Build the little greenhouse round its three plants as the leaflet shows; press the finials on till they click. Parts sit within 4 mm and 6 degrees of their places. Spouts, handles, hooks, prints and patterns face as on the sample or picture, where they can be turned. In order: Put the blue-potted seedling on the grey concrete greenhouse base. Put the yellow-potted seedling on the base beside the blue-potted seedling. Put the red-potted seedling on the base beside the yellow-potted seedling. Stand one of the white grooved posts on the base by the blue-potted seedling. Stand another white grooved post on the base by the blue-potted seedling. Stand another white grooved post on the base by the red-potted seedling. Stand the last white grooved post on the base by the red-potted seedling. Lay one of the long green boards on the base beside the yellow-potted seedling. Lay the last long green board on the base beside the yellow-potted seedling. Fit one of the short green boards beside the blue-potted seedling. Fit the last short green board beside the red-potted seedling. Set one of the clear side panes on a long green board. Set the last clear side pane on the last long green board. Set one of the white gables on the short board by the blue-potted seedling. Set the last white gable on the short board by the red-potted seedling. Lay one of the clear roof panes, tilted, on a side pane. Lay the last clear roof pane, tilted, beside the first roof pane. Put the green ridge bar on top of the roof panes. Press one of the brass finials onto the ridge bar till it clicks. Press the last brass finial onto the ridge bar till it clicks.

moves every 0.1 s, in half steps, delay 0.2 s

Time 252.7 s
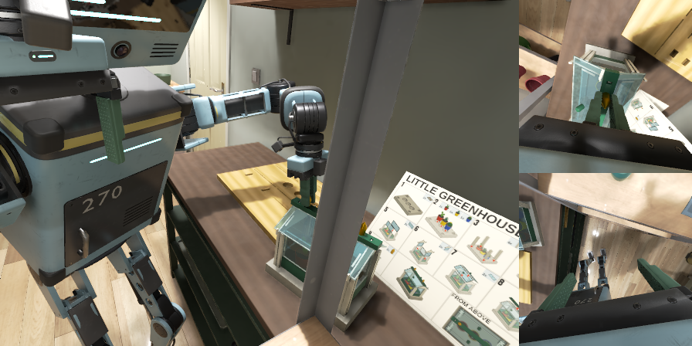C526 R453537312500600500449500414110e396518276 L538597404511599488570501571015e521546486

L500520500
L500524500
hold
hold
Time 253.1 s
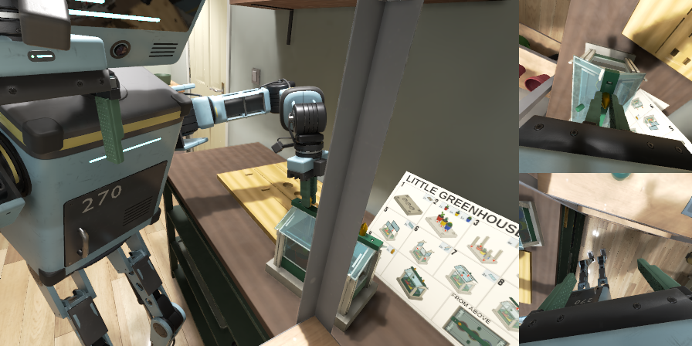C526 R453537312500600500449500414110e396518276 L539597403512598488570500572015e522546486

L498512503
L498502503
L499500502
L499500502500500500511
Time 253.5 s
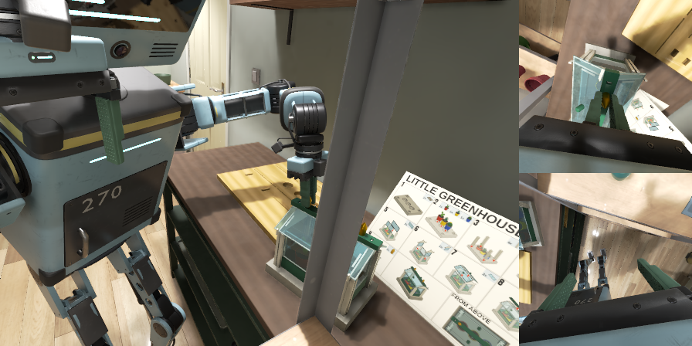C526 R453537312500600500449500414110e396518276 L538597404511599488570500572015e522546486

L499500502
hold
hold
L501498498
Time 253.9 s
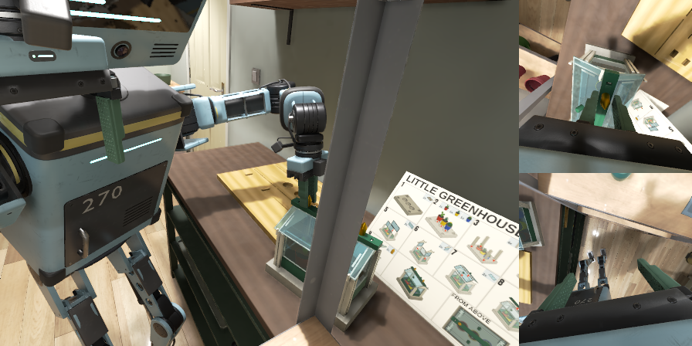C526 R453537312500600500449500414110e396518276 L538597404512599488570500572026e522546486

L500484500
L499466502e496480502
L491452509
L479448519502500501540
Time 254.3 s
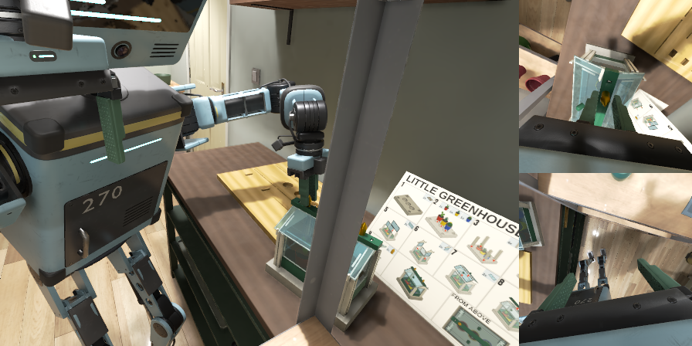C526 R453537312500600500449500414110e396518276 L538593404511599488570500572026e521544486

L458464541502500501540
L441486561502500501540
L432506572502500501540
L430516571502500501540
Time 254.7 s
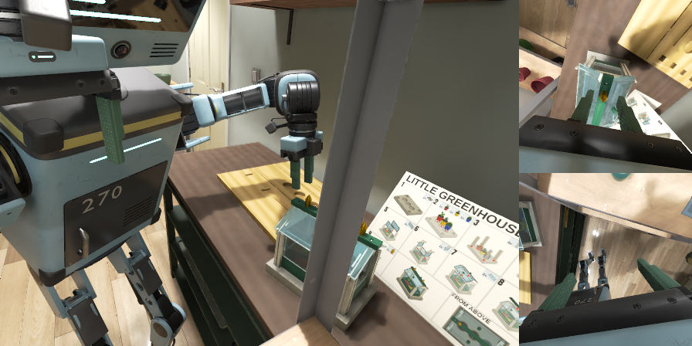C526 R453537312500600500449500414110e396518276 L530586412511599489570500571056e517543494

L434522566503500502535e463518562
L442524557e465520556
L461526538500500503500e472516539
L478524521e485514521
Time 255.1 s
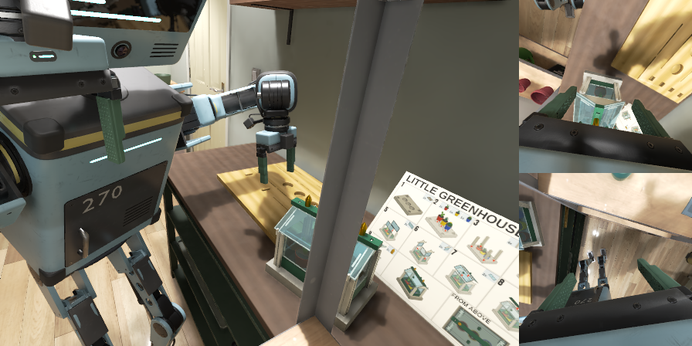C526 R453537312500600500449500414110e396518276 L516590426510599490570500571105e510547507

L491514509e494508508
L498506503
hold
hold
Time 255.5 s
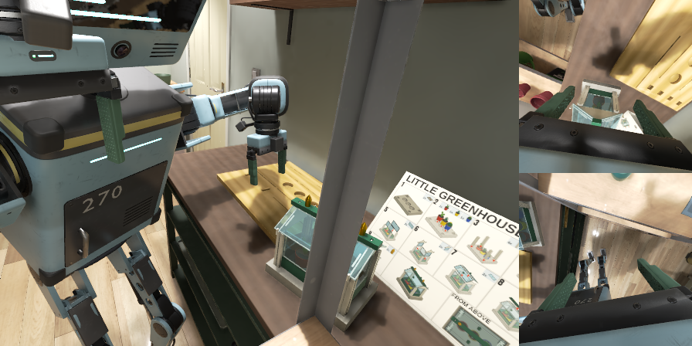C526 R453537312500600500449500414110e396518276 L513593429510599490570500571105e507549510

hold
hold
hold
hold
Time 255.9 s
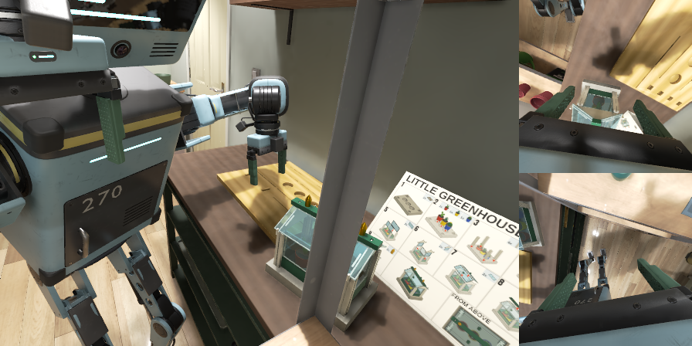C526 R453537312500600500449500414110e396518276 L513593429509599490570500571105e507549510

hold
hold
hold
hold
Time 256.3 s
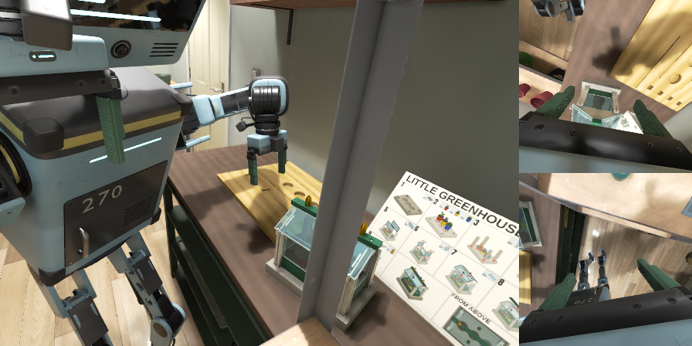C526 R453537312500600500449500414110e396518276 L513593429509599490570500571105e507549510

done
